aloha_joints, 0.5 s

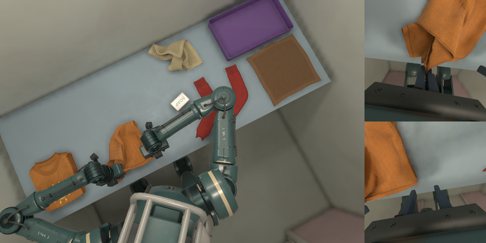R joints 88 33 -97 129 93 -81 94, 275 -71 888, -17 5 -98, 1 -100 -6, 45. L joints 86 48 -95 136 95 -79 87, 254 116 894, -21 -15 -97, 0 -99 15, 4. Torso joints 358. Base. Camera 207 -154 2061, 12 -6 -99, -45 -89 0
[1.498, 0.833, -1.650, 2.382, 1.658, -1.375, 1.511, 0.04, 1.542, 0.579, -1.694, 2.245, 1.628, -1.406, 1.641, 0.41, 0.358, 0.000, 0.000, 0.000]

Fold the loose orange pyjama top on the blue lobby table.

[1.481, 1.035, -1.631, 2.376, 1.663, -1.355, 1.300, 0.02, 1.494, 0.451, -1.709, 2.170, 1.572, -1.372, 1.697, 0.41, 0.358, 0.000, 0.000, 0.000]
